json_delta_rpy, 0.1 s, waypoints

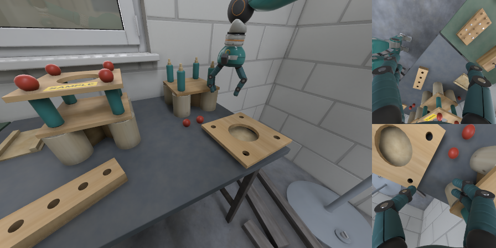R 418 -497 139, 2 0 -100, 95 30 2, 72, tips 0 -45 145, 12 44 147, -12 44 147. L 429 332 293, 0 0 -100, 94 34 0, 126, tips 0 75 146, 12 -74 147, -12 -74 147. Base. Head -43 34. Camera 173 -60 304, 60 -56 -57, -68 -73 0

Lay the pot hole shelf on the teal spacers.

{"right": {"position": {"x": -28.7, "y": 14.5, "z": -32.9}, "rotation": {"roll": 0.3, "pitch": -0.3, "yaw": -18.1}, "thumb": {"thumb_x": 0.0, "thumb_y": 0.6, "thumb_z": 0.0}, "index": {"index_x": 0.0, "index_y": -0.4, "index_z": 0.0}, "middle": {"middle_x": 0.0, "middle_y": -0.5, "middle_z": 0.0}}, "left": {"position": {"x": -0.3, "y": -0.4, "z": 0.4}, "rotation": {"roll": -0.2, "pitch": 0.7, "yaw": -0.1}, "thumb": {"thumb_x": 0.0, "thumb_y": 0.3, "thumb_z": 0.4}, "index": {"index_x": 0.0, "index_y": 0.8, "index_z": 0.1}, "middle": {"middle_x": 0.0, "middle_y": 0.1, "middle_z": 0.1}}, "base": {"forward": 0.5, "left": -0.1, "turn_left": 0.0}, "head": {"pan": 0.1, "tilt": 0.0}}
